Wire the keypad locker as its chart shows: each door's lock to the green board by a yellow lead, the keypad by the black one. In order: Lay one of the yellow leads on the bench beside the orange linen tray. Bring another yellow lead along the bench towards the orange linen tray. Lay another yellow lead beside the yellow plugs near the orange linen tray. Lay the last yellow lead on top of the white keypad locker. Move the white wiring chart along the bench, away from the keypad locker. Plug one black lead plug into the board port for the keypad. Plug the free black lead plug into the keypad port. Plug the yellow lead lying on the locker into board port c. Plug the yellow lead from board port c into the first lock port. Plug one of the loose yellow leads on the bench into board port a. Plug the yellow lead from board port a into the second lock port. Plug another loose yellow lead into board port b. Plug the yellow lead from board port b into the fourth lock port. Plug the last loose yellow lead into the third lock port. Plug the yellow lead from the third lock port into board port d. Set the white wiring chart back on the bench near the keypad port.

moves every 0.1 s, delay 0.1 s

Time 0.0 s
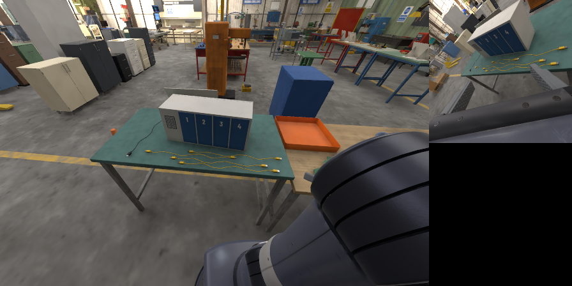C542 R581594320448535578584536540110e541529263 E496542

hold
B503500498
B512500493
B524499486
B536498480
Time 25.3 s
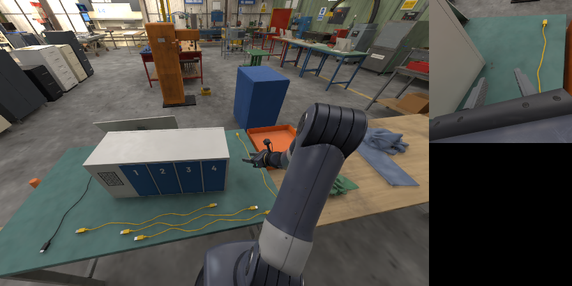C542 R544650385444557560572499569053e560545311 E496542

R476499447499483500500
R473500447499483500500
R472500447499482501500
R472500447499482501500
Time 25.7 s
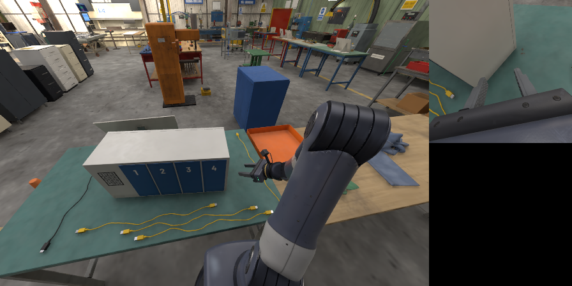C542 R535649362432558544554499584053e559541303 E496542

R471500447499482500500
R471500448499482500500
R470501449499482500500
R468501454500483500500
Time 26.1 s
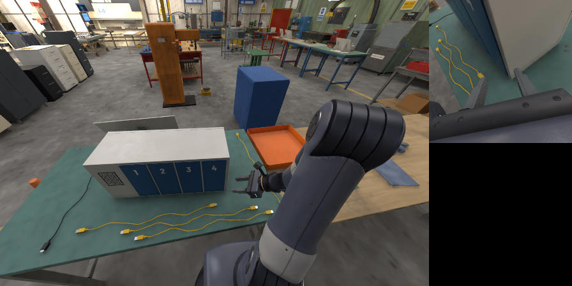C542 R523649339422558525530499595053e557537297 E496542

R464502460500485501500
R459503467499487501500
R455504474500490501500
R452505480500492500500
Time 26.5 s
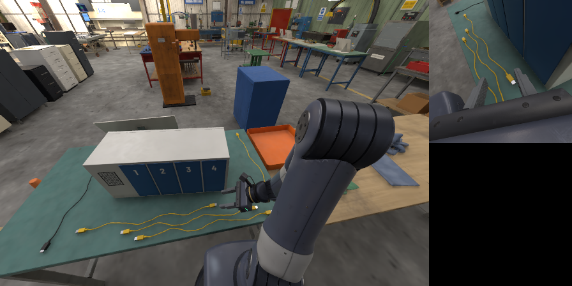C542 R507651323419557509510499599053e550536296 E496542

R449506483500493500500
R448506485500494500500
R449507485500495500500
R448507485499495500500
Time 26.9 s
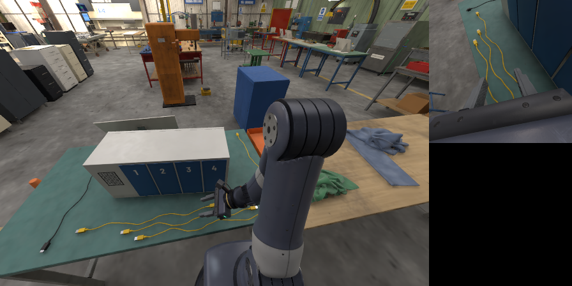C542 R485653315418558501500499600053e538536299 E496542

R448507486500495500500
R448507486500495500500
R448507486500495500500
R447506486500494501500
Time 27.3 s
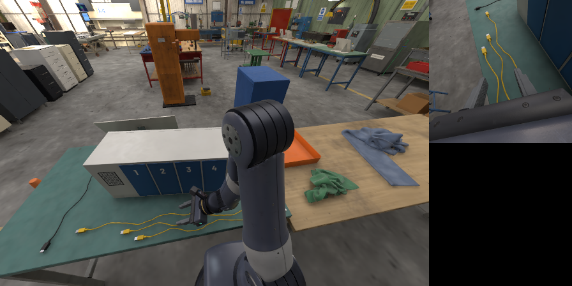C542 R463657308419558494493500600053e521539299 E496542

R446506485500494501500
R450508486500495500500
R452511486500495500500
R460513488499496501500
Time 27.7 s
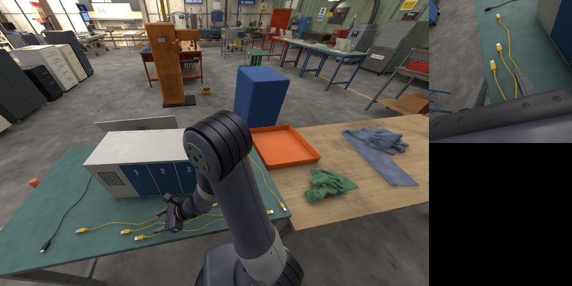C542 R441660300420558488484499599053e505543296 E496542

R468516491
R478517494500499501500
R487517496500499500500
R495512499
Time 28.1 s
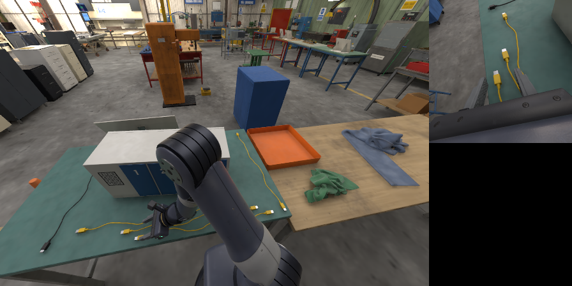C542 R429667296420558484481500598053e492550296 E496542

R499505500
R500500500
hold
hold
R493499501
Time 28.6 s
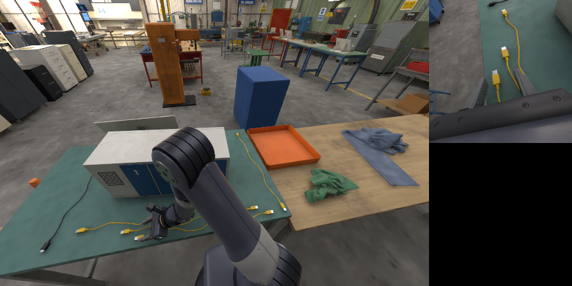C542 R428670296420558484481500598053e489553297 E496542

R483499502
R471500503500499500500
R463499504
R467499504
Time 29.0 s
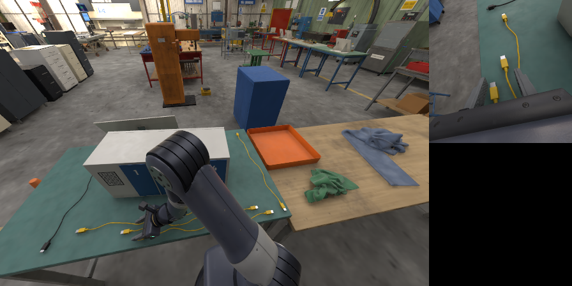C542 R418670297420558483480500598053e486554296 E496542

R478499502500500501500
R490499501
hold
hold
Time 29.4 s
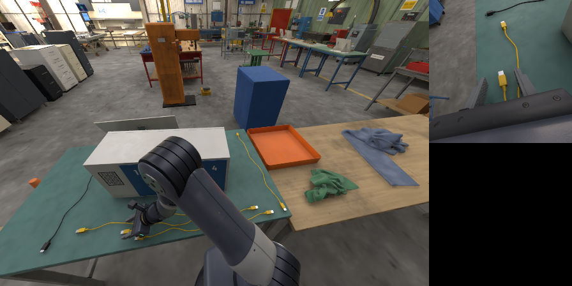C542 R409670298420557483479500598053e483557294 E496542

hold
hold
R501498499
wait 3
R501501500501500500480
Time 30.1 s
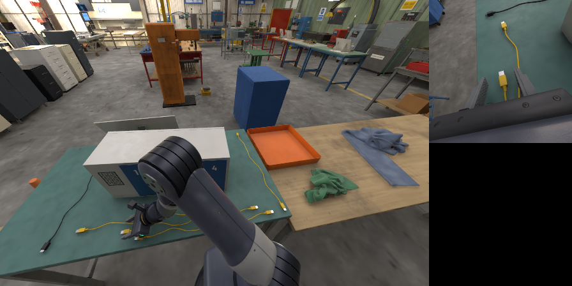C542 R409669297420557483480500598053e483557294 E496542

R500503500
R499504499500499500500
R499504499
R499505499
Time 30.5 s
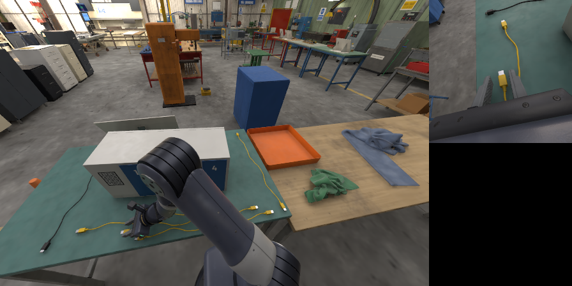C542 R409671297420557483479500598033e482558294 E496542

R499505499500499500500
R499504499
R500504500
R500505500
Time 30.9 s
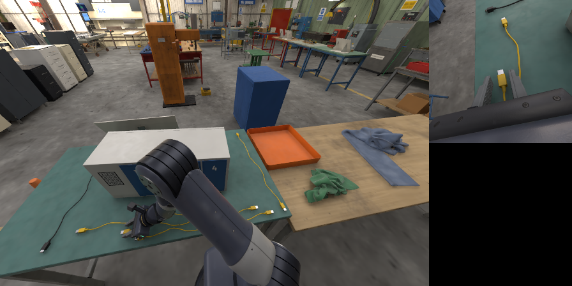C542 R408673297420557482478500598033e480560295 E496542

R500506500
R500505500
R501505499
R501505499
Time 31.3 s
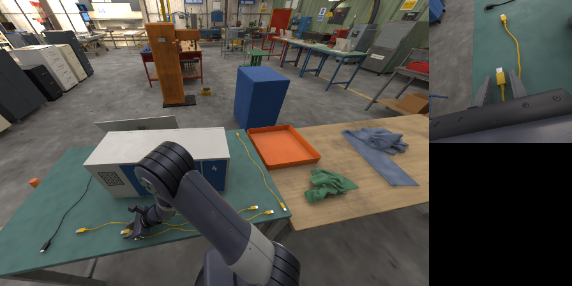C542 R408676297420557482478500598033e479562296 E496542

R501499500
hold
hold
hold
hold
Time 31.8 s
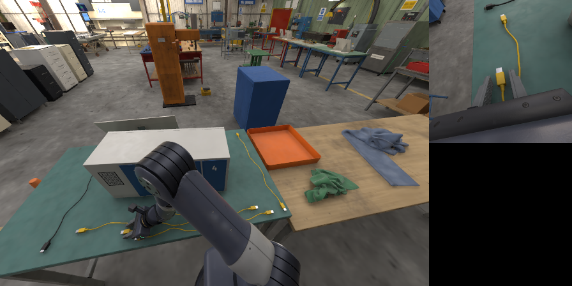C542 R408676297420557482478500598033e479562296 E496542

hold
R501499499500500500467
hold
hold
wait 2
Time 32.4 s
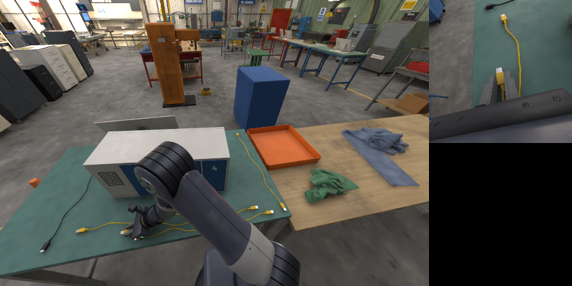C542 R408675297420558482478500598015e479562296 E496542

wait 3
R502495500
R503488500
R505478501
R507470502
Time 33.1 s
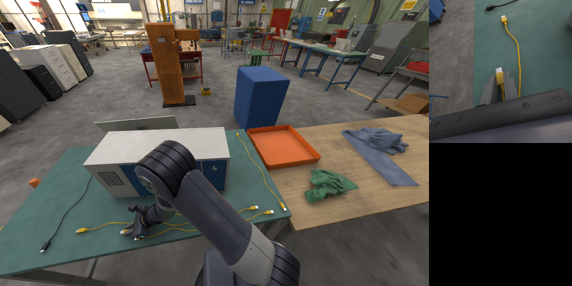C542 R408673297420557482478500598015e480560295 E496542

R512462504500501500500
R516455507500502500500
R521452510500504500500
R524452513500505500500
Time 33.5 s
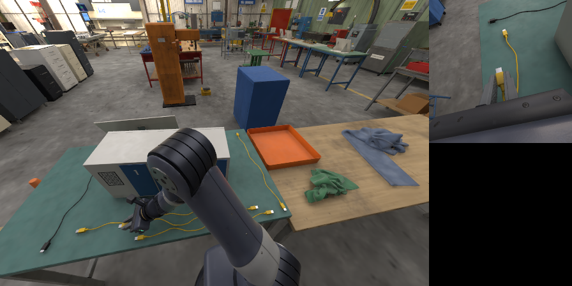C542 R413658299420557483479500598015e492548291 E496542

R525454513500505500500
R527454514500505500500
R528454515500505501500
R528454516500505501500
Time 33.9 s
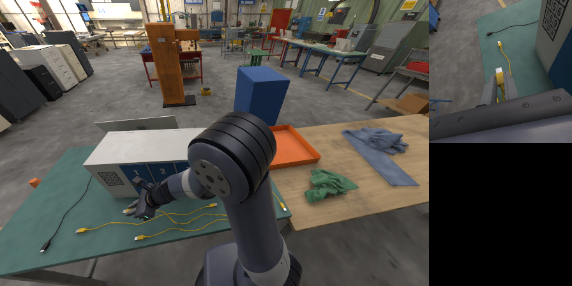C542 R423637305419557490487500599015e512536283 E496542

R529455516500505502500
R530456515500504502500
R531455515500504503500
R531456515500504503500
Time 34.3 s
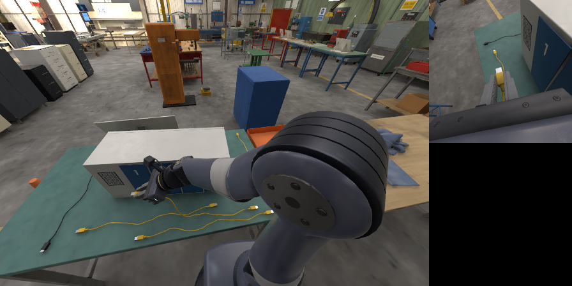C542 R435617313416555496494499600015e531530272 E496542

R531455515500504503500
R531456515500504503500
R531456515500504503500
R531456515500504503500
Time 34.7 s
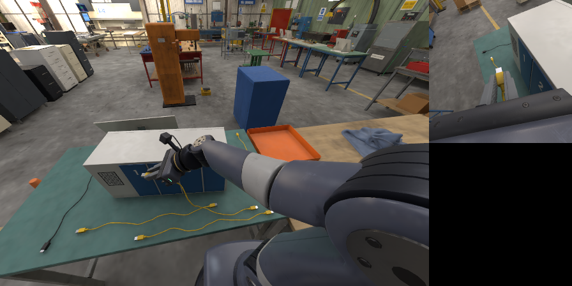C542 R448598319414551501501499600015e543529259 E496542

R532458515500505503500
R534460516500505502500
R537461517500506502500
R539463517500507501500
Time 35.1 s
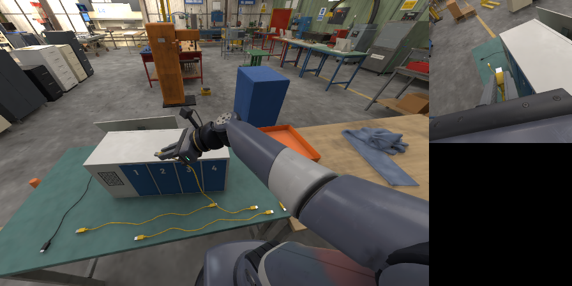C542 R462580326412548507508500600015e547531248 E496542

R541464517500507501500
R541466517500507500500
R542468518500508500500
R542468518500508500500
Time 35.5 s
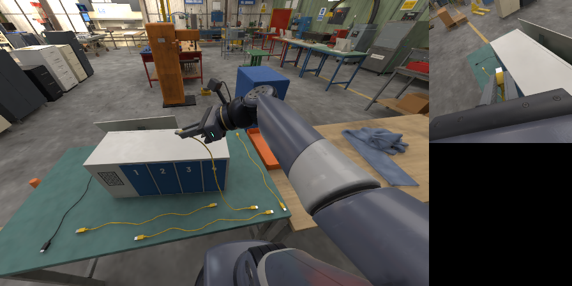C542 R480565334413547516519500598015e543532241 E496542

R543467519500509500500
R542470519500509500500
R542474521501510500500
R542478525501512500500
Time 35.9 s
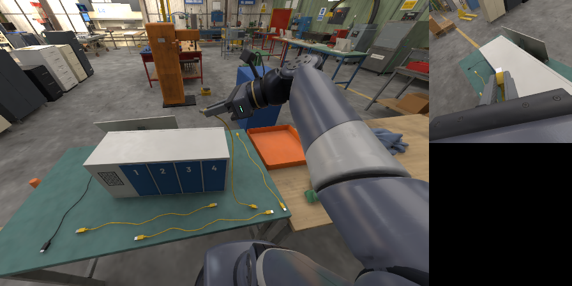C542 R498552342416547528532500595015e538531243 E496542

R542484528500514500500
R542489531500516501500
R542493534501518501500
R541496536501518500500
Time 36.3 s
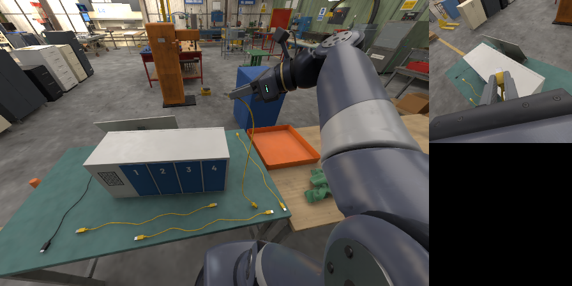C542 R516544354424547544550500586015e535530249 E496542

R536502537500516500500
R530508539500514500500
R521516541500511499500
R514522542500509499500
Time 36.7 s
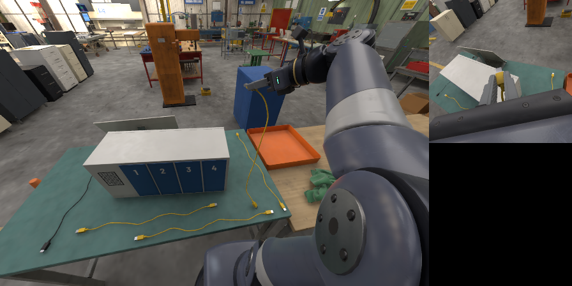C542 R531545370437547561570501572015e537529256 E496542

R506529544499507499500
R501533544499505499500
R498535545499503499500
R498535544499503499500
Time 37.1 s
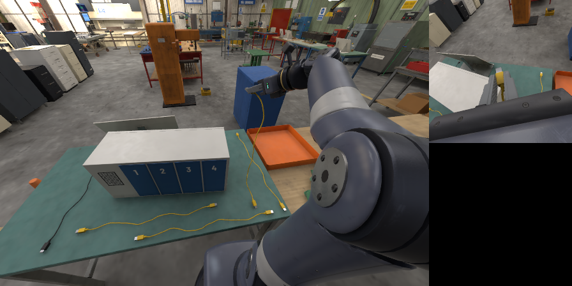C542 R534557388444550567577500564015e542529268 E496542

R498535545499504499500
R497536545499504499500
R497536544499503499500
R497537543499503499500
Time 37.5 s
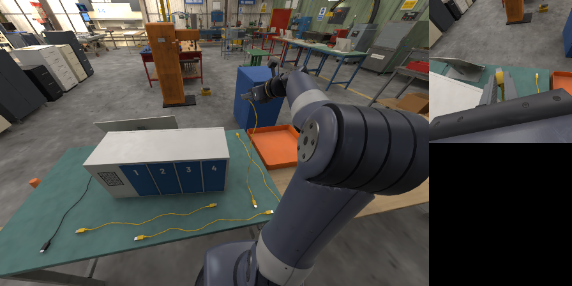C542 R532571407449552568580501560015e545532285 E496542

R496538541499503499500
R494539538499502499500
R492542536
R492544534500501499500
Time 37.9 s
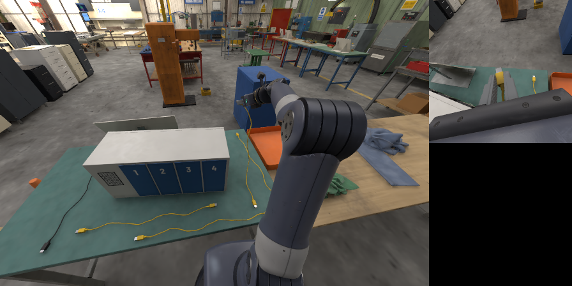C542 R530587424453554569583500556015e546538302 E496542

R491545532
R491546531499500499500
R490546531
R491546531
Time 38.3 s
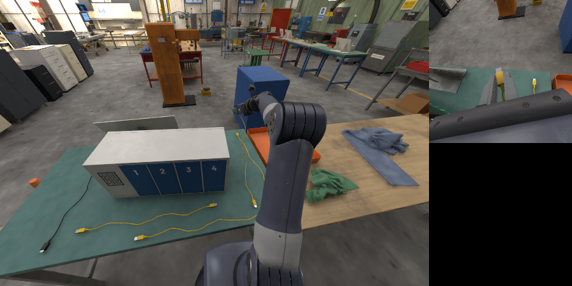C542 R527607439454556569583500556015e546548318 E496542

R491545529500500500500
R491546527
R490547526
R490546524500501500500
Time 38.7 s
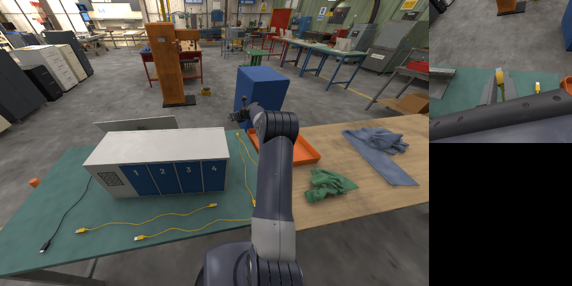C542 R522627452454557568583500556015e545563333 E496542

R490548523
R490548521
R490548519501501500500
R490545518
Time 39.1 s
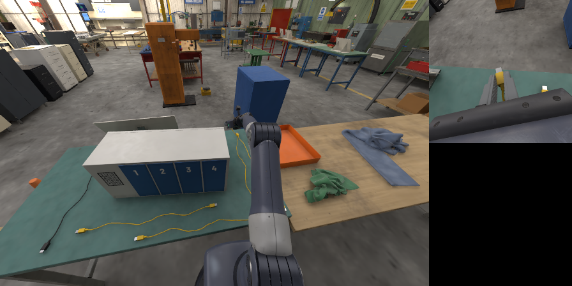C542 R518648462455557568583500555015e543580345 E496542

R491542515
R493537512500501500500
R494530509
R495522507
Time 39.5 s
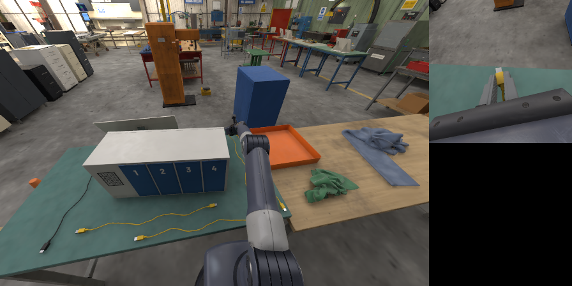C542 R514667469456557569584500554015e541599351 E496542

R497516504
R498510502
R499504500
R500501500
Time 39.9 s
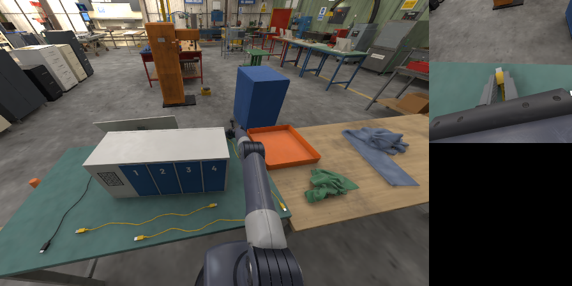C542 R512674472456557569584500554015e540608353 E496542

hold
hold
hold
hold
R500498498
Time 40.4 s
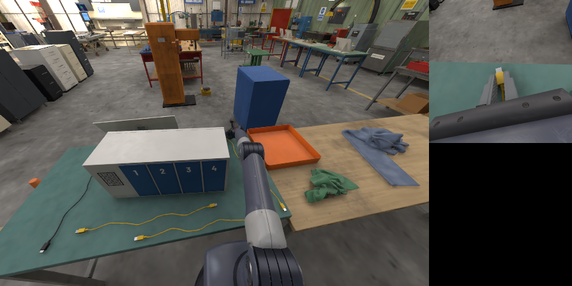C542 R512675472456557569584500554015e540609353 E496542

hold
hold
hold
R500499499500500500512
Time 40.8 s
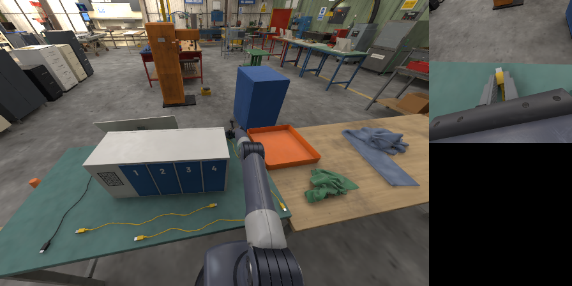C542 R512675472456557569584500554015e540609353 E496542

hold
hold
hold
R500498499
R501495498
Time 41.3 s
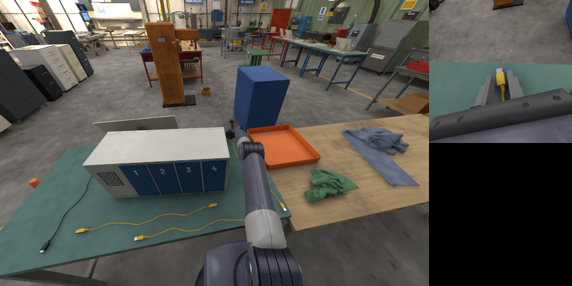C542 R512675472456557569584500554027e540609353 E496542

R502490497
R503484496
R505480492500500500503
R509476486
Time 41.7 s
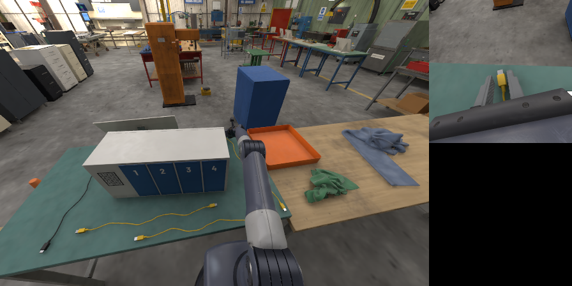C542 R512671471456557569584500554027e540605352 E496542

R515474480500500500507
R520476474
R524478467500500500508
R527479461
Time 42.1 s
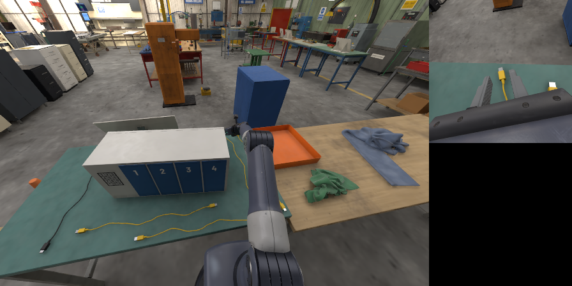C542 R518661463456557569584500554035e543588348 E496542

R529480458500500500507
R528482456
R524486453499499500504
R520489450499497500500
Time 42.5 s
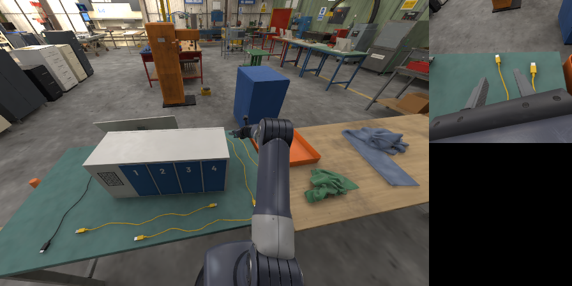C542 R531653446457557570585500553050e549569338 E496542

R515493449499496500500
R511496446500494500500
R507498445500493500500
R506499444500493501500
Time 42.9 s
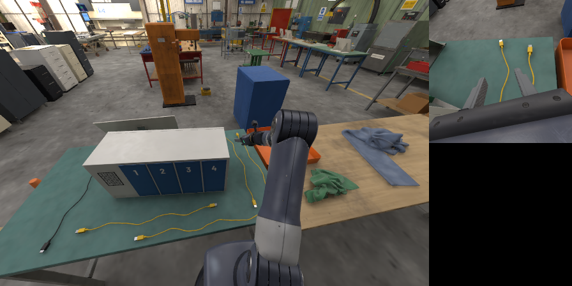C542 R539650425453557567582500557054e554557326 E496542

R505499444499493501500
R505500444499493500500
R504500443500492500500
R501500443500491500500
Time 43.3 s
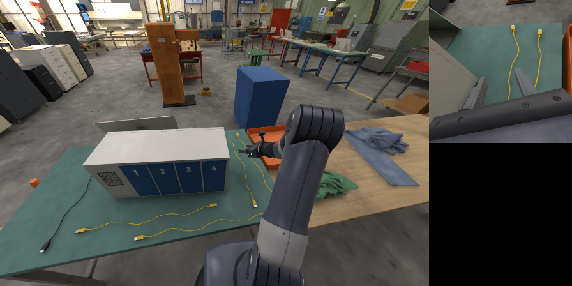C542 R542649401447558562576500565054e558548316 E496542

R496499445500490500500
R489499446500488500500
R483500446499486500500
R477501448499484500500
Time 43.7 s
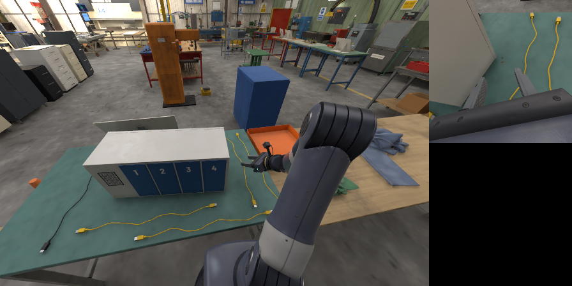C542 R541649377439557555566499575054e560543306 E496542

R473500448499482501500
R471500448500482501500
R471500448500482500500
R471500448499481500500
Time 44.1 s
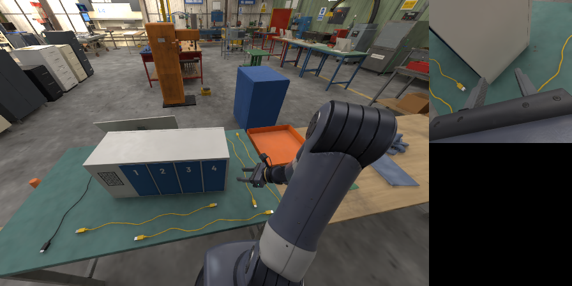C542 R531649354428557538547499588054e559539300 E496542

R470500449499481500500
R468500453500483501500
R464501459500485501500
R460503467500487501500
